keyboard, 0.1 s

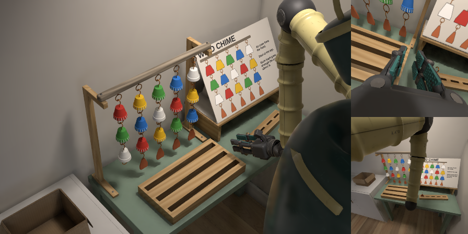R 250 1290 1331, -68 43 59, 66 1 75, 26. Camera 1403, 0 66 75, 100 -1 0

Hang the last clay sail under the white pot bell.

> d21 r2 w8
